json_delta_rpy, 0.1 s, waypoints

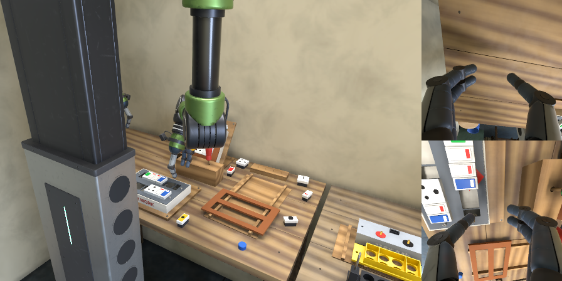R 297 4 103, 13 5 -99, 99 5 13, 57, tips 0 -39 147, 12 35 146, -12 35 147. L 471 470 123, 0 0 -100, 9 -100 0, 53, tips 0 36 146, 12 -34 146, -12 -35 147. Base. Camera -527 -574 676, 80 44 -41, 49 -87 3

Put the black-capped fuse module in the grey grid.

{"right": {"position": {"x": 10.2, "y": -85.3, "z": 2.4}, "rotation": {"roll": 3.3, "pitch": 2.8, "yaw": -8.7}, "grip": 0.43, "thumb": {"thumb_x": 0.0, "thumb_y": 2.6, "thumb_z": -1.0}, "index": {"index_x": 0.0, "index_y": -0.7, "index_z": 0.1}, "middle": {"middle_x": 0.0, "middle_y": -0.4, "middle_z": 0.0}}, "left": {"position": {"x": 0.1, "y": 0.1, "z": -0.2}, "rotation": {"roll": -0.1, "pitch": 0.0, "yaw": -0.5}, "grip": 0.43, "thumb": {"thumb_x": 0.0, "thumb_y": 0.2, "thumb_z": 0.1}, "index": {"index_x": 0.0, "index_y": -0.3, "index_z": 0.0}, "middle": {"middle_x": 0.0, "middle_y": -0.4, "middle_z": -0.1}}, "base": {"forward": 0.1, "left": 0.0, "turn_left": 0.0}}
